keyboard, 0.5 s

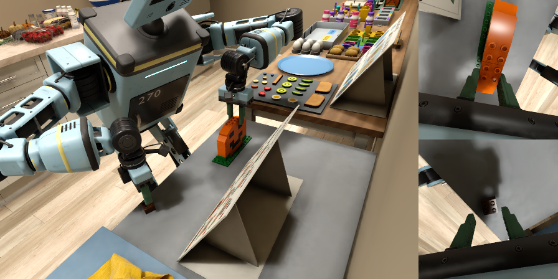R -234 589 575, 1 100 0, 53 0 -84, 48. L 55 537 864, -1 100 -1, -84 0 54, 32. Base. Camera 652, -4 58 81, 100 8 0

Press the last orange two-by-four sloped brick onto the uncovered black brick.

L> r14 x32
